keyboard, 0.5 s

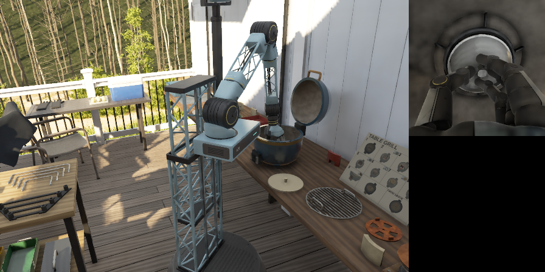R 412 827 1693, 9 99 -7, 77 -12 -63, 25, tips 0 -14 173, 30 7 175, 0 35 178, -30 5 175. Base. Camera 894, -2 38 92, 100 5 0

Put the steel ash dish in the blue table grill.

> z13 thumb 0 -7 2 index 0 3 1 middle 0 -5 0 ring 0 5 1
